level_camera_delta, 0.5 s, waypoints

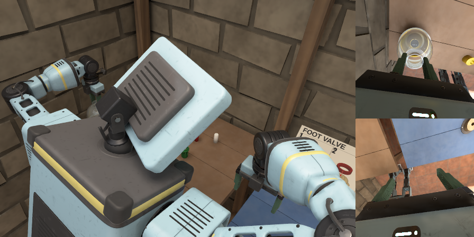R 239 662 477, 0 100 0, 76 0 -65, 110. L -382 767 1083, 1 100 1, 76 0 -65, 41. Base. Camera 969, 1 62 79, 100 -2 0

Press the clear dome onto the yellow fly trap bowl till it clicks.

R500500500 L500523500500500500491 B500500500
